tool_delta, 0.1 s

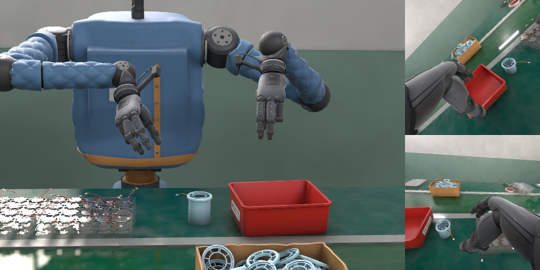R -121 377 1456, 52 83 -21, -28 -7 -96, 75, tips 17 1 123, 28 93 125, 6 93 125, -13 40 67. L 157 342 1476, 0 100 0, 7 0 100, 76, tips 17 -1 124, 28 -93 124, 6 -93 125, -13 -40 67. Camera 549, 0 24 97, 100 -1 0

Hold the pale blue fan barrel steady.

R500503535496514507501t500500500i500500500m500500500r500500499 L542466515501500503501t500500500i500500500m500500500r500500500
